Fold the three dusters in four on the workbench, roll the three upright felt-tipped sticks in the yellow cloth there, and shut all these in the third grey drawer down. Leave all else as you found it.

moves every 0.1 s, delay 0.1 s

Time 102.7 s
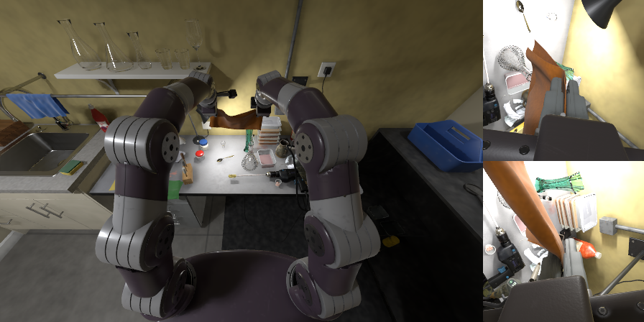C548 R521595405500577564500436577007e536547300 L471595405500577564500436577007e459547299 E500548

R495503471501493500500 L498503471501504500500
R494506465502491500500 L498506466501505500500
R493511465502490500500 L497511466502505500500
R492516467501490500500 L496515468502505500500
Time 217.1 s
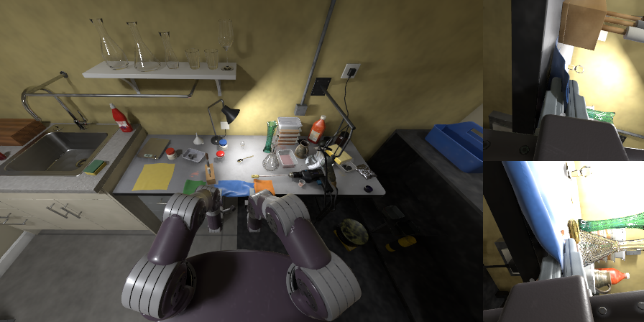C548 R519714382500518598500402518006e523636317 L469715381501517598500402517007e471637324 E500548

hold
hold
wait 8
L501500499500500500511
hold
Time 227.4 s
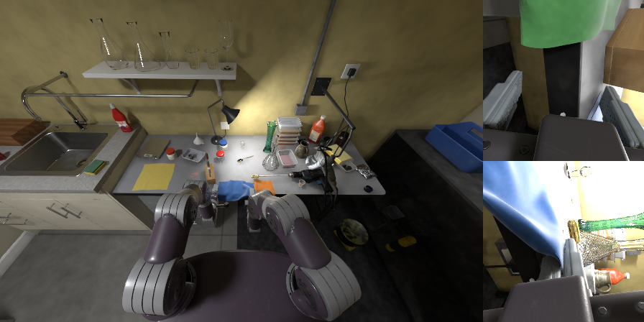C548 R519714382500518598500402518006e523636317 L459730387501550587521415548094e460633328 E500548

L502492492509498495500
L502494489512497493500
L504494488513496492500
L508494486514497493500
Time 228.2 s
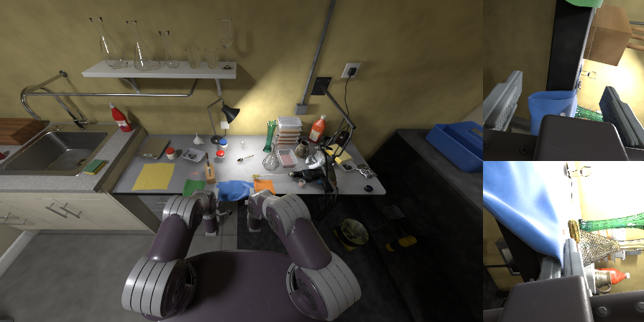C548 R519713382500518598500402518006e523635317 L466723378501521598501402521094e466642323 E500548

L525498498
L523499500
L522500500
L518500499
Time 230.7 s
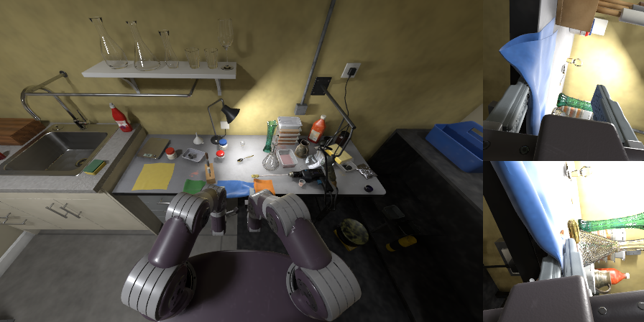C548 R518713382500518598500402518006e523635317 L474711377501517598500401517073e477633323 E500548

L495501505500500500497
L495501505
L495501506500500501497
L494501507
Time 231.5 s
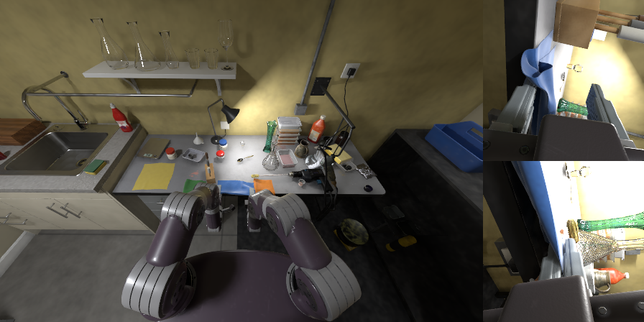C548 R518713383500517598500402517006e522635319 L468712382501519598500402519060e470633326 E500548

L499500512503499500497
L500499512
L500498512503500501497
hold
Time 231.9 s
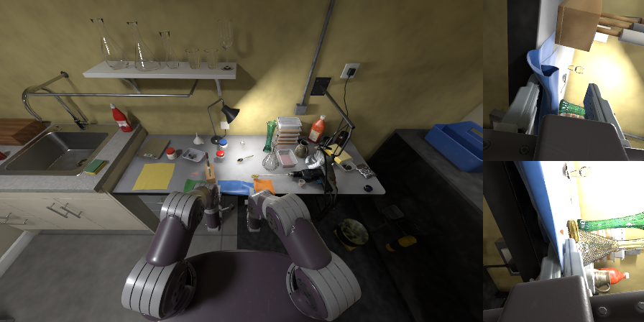C548 R518713383500517598500402517006e522635319 L468712382501520598500402520054e469632327 E500548

L501498512504500500497
hold
L501502502502500500497
L501499498
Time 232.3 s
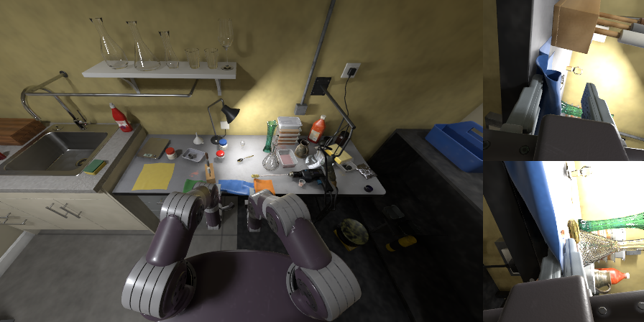C548 R519713382500518598500402518006e523635317 L468712384501518598500402518048e469633325 E500548

L501499497501500501497
hold
L501501499500500500497
hold
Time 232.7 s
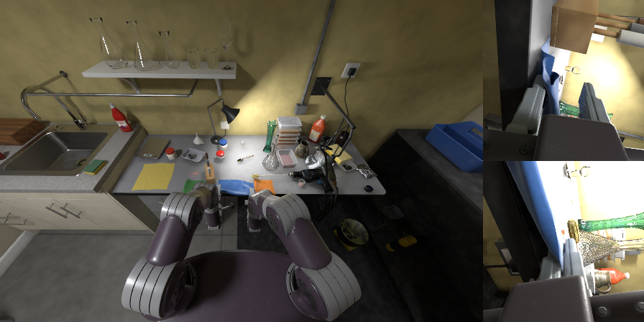C548 R519713382500518598500402518006e523635317 L468712384501517599501401517042e469633326 E500548

L502500499500500500497
hold
L501500499
hold
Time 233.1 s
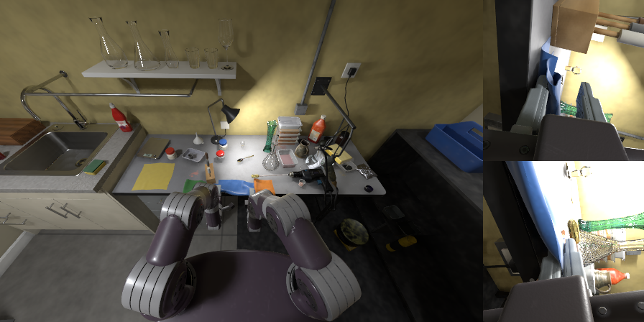C548 R519713382500518598500402518006e523635317 L468712383501517598500402517036e469633325 E500548

hold
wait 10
L502500494500500500508
L502499490
L501496492
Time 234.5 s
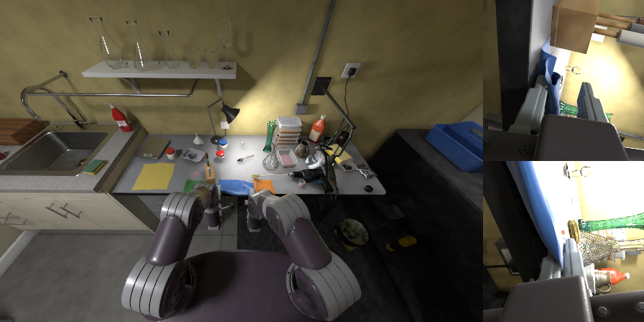C548 R519713382500518598500402518006e523635317 L468712382501517598500402517044e470633325 E500548

L501494495
L501496498
L502499499
hold
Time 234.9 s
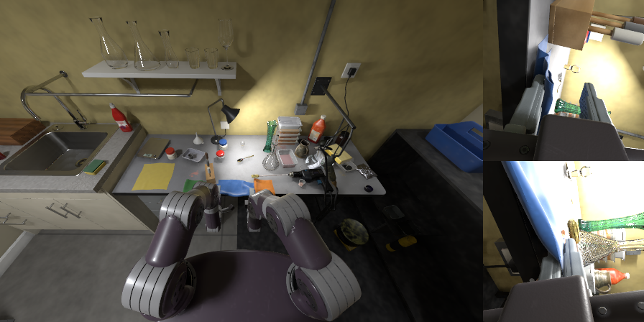C548 R519713382500518598500402518006e523635317 L468710380501518598500402518044e470631325 E500548

hold
R500497499500500498513
R499494499500500496515
R498493499501499492500
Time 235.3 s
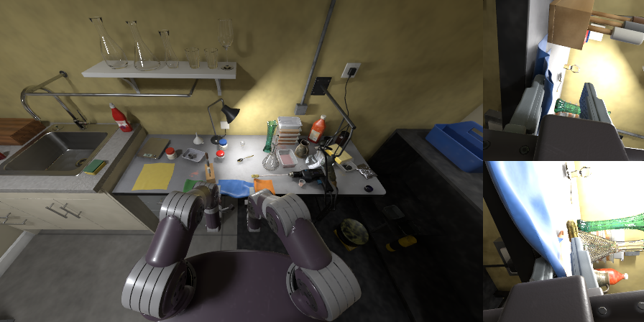C548 R518712382501518598498402518022e522634317 L468710380501517598500402517044e470631325 E500548

R499494500501498488500
R500497500500497485500
R501499499499496484500
R501500499499496484500
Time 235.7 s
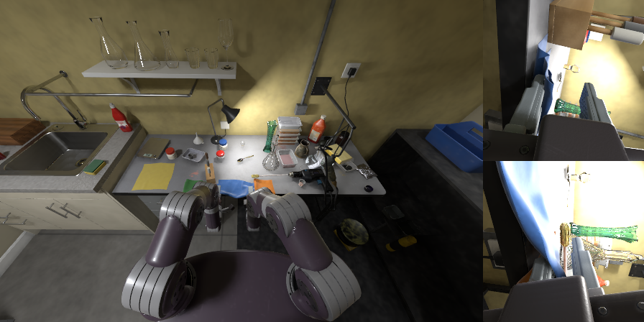C548 R517710382501518598478404518021e521632318 L468710380501517598500402517044e470631325 E500548

R502500499500497483500
R502499500500497483500
R502498500500497483503
R502498499500497483500
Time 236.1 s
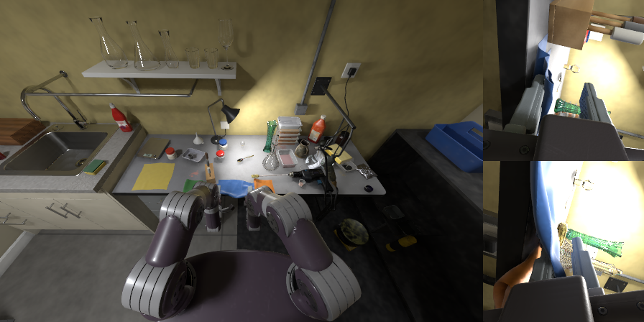C548 R517709382500519598454413517021e521631318 L468710380501517598500402517044e470631325 E500548

R502499499499497483500
R502498499499497484500
R503498499499497484500
R503498499499497485500
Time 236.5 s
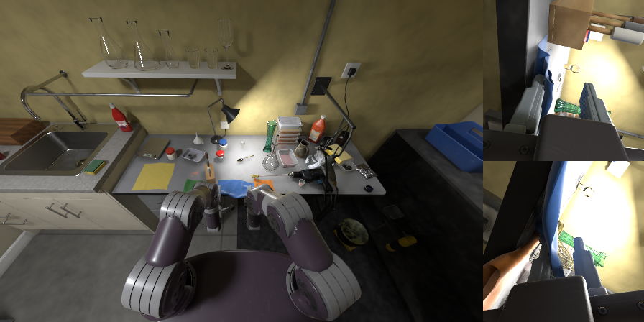C548 R518708381501520598432428515024e521629319 L468710380501517598500402517044e470631325 E500548

R504497500499497486500
R509497499499497487500
R514497499499497489500
R517496500499497490500
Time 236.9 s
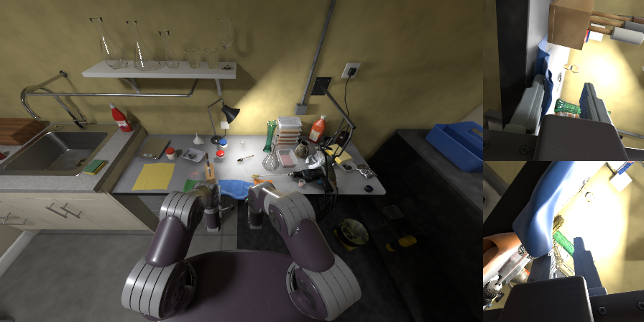C548 R520707381501522597418445513024e523626320 L468710380501517598500402517044e470631325 E500548

R518495500498498491500 L501500499500500500497
R512494501497498496500 L500501496501500500500
R504493503496498501500 L499502494
R499490506493498505500 L499503493502500500500
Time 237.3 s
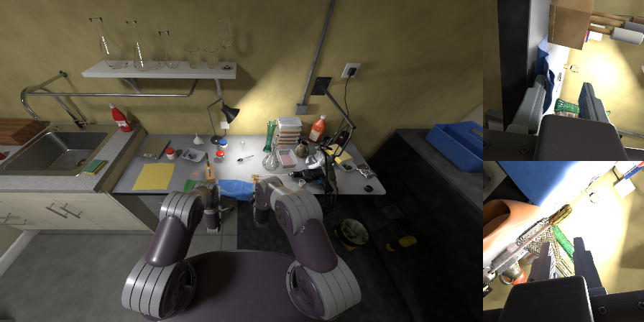C548 R526704382499526596413453512024e528622323 L467710379501517599500401517041e470632325 E500548

R498488508491497508497 L500504493502500500497
R498488510489496510500 L500504495502500500500
R497490511487496510500 L500504497
R495493511487496510500 L500505497502500501500
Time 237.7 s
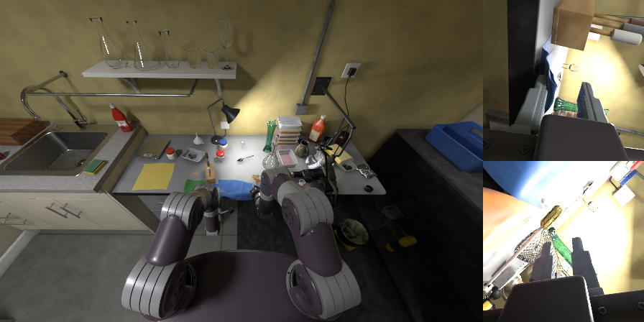C548 R524699386491539591418445516021e532610325 L467712377501514599500401514038e469635324 E500548

R493497512487496510497 L500505498
R488501513486494508500 L500505499501500500500
R482504514485493506497 L500506499502500500497
R474507515485493505500 L500506498502500500500
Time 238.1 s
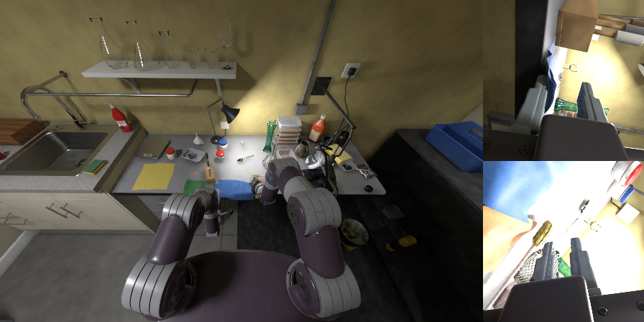C548 R519699392478555581425438522015e537601327 L466714377501512599500401512038e469638323 E500548

R466508516485493505497 L500507498502500500500
R460509515485493506500 L500507499
R457511513486493506497 L500507499501500500500
R458511511487493504500 L501505499501500500500
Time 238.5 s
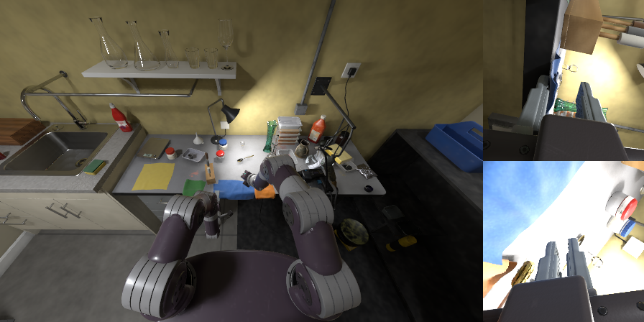C548 R503703399466569564427437528009e534601330 L466717377501509600500400509035e468642322 E500548

R461512509488493503497
R466513507490494502500
R469514504493495500500
R470514501494495499497
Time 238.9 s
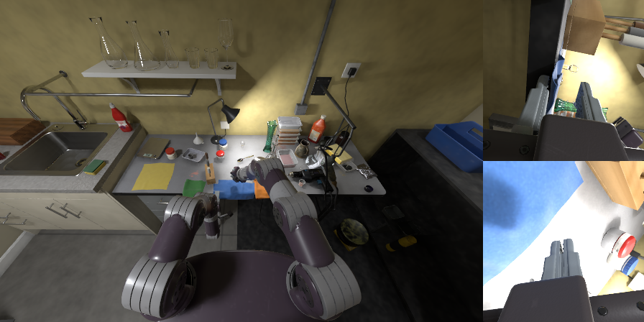C548 R487708404458577548426440532002e527609334 L466717377501509600500400509035e468644321 E500548

R470515500494495500500
R473516500495496500500
R479514498496497500500
R488509496498498499500
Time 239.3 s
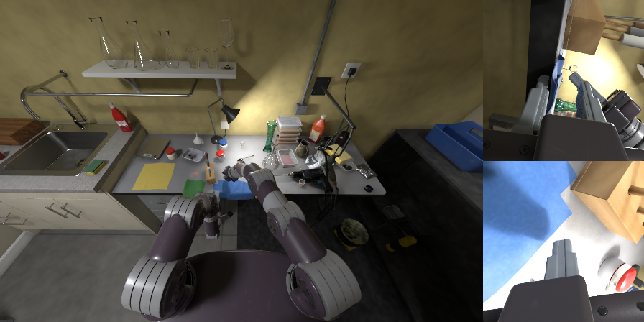C548 R475715406457582538423444532000e522623333 L466717377501509600500400509035e468644321 E500548

R496505495
hold
hold
hold
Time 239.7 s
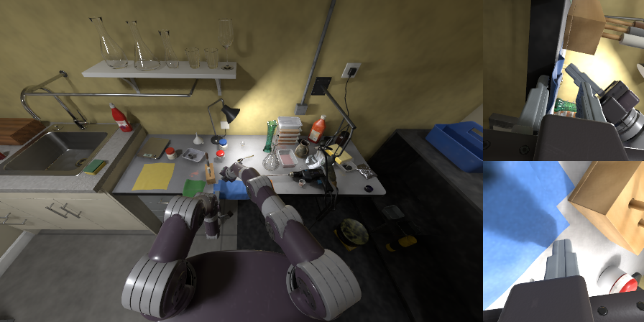C548 R472716406457582537423445532000e521631331 L466717377501509600500400509035e468644321 E500548

hold
hold
R503499495
R503499494
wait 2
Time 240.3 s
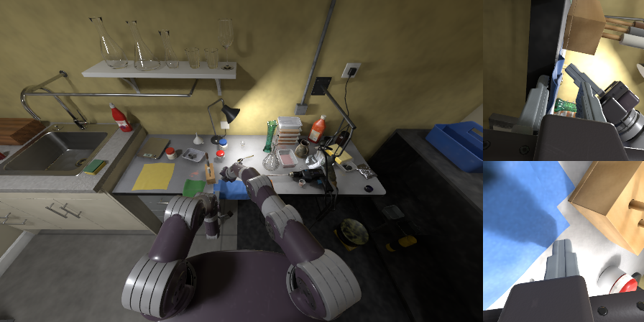C548 R472716406457582537423445532000e521630331 L466717377501509600500400509035e468644321 E500548

hold
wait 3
R502501496e498510496
R502503496e498514495
R503504496
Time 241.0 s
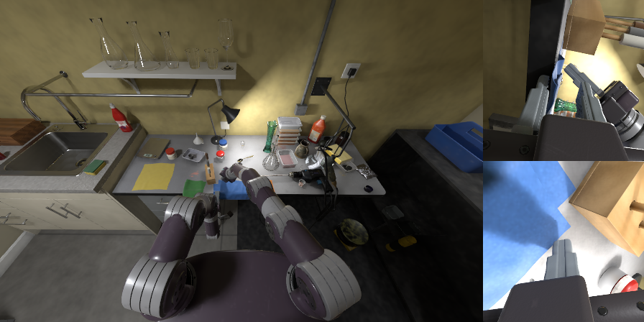C548 R472718406457582537422445532000e521632330 L466718377501509600500400509035e468645321 E500548

R503504496
R502503496
R502503496499500501500
L501500499
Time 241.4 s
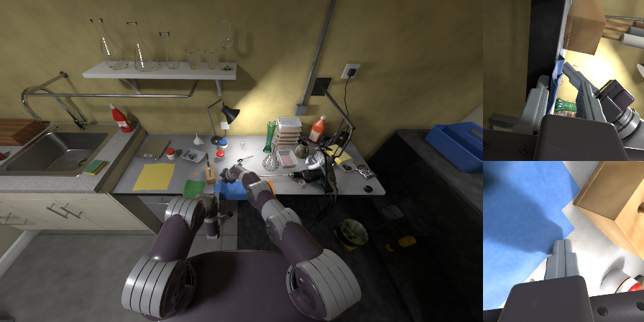C548 R472720406457582537423445532000e521637329 L466718377501509600500400509035e468645321 E500548

R503502495500500500500
Re496500498
hold
hold
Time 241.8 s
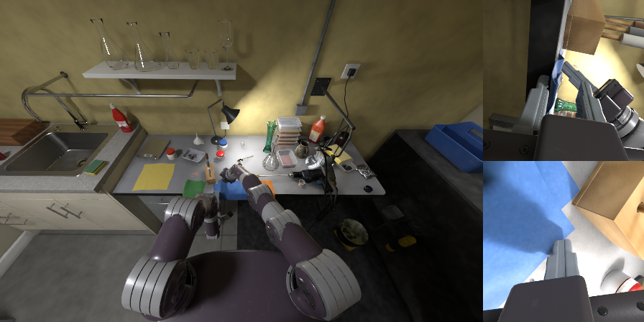C548 R471720407456582536423445532000e522641328 L466718377501509600500400509035e468645321 E500548

R503502492
R503502489
R503502488
R503503488
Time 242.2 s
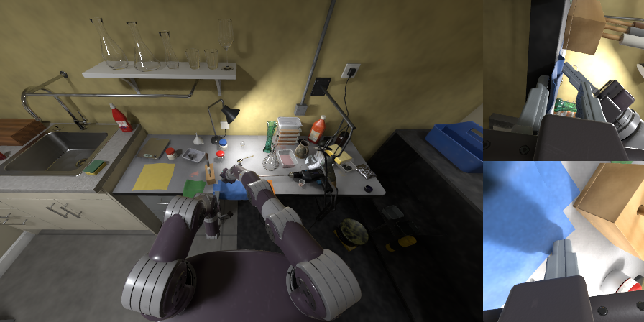C548 R471720405456582537423445532000e521636329 L466718377501509600500400509035e468645321 E500548

R503503487
R503503487
R502503487
R501503487
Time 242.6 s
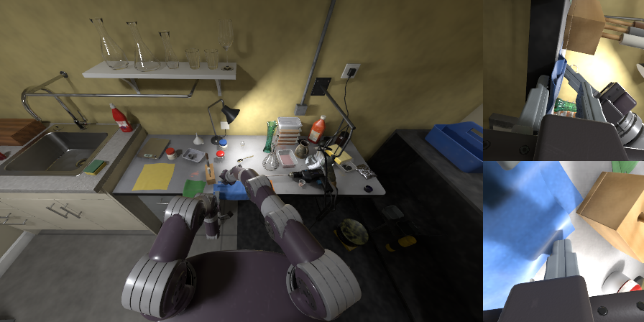C548 R471720403456582537423445532000e520630331 L466718377501509600500400509035e468645321 E500548

R501503487
R502503487
R503503489
hold
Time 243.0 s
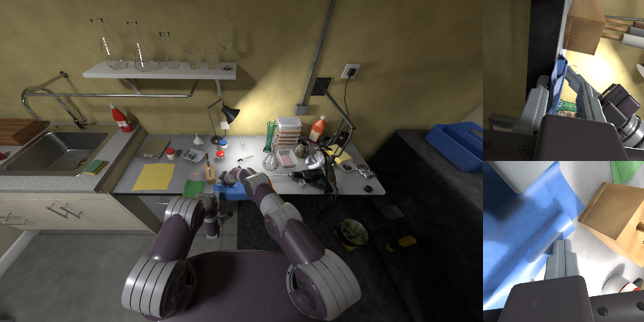C548 R470720400456582537423445532000e518627331 L466718377501509600500400509035e468645321 E500548

hold
hold
R504497494
R505492494500499499500
R506489494503496498500
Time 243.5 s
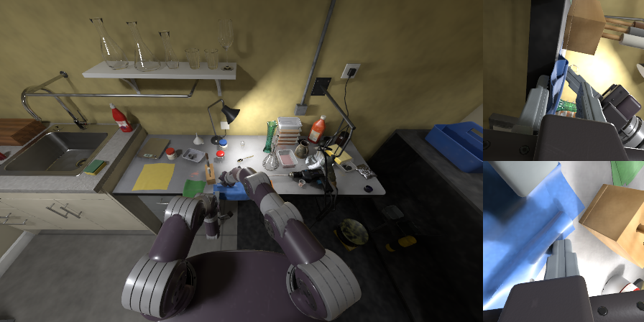C548 R470719400456582536423445532000e518625331 L466718377501509600500400509035e468645321 E500548

R507491491504493497500
R507493487505491496500
R508494484505490496500
R508496483505490496500
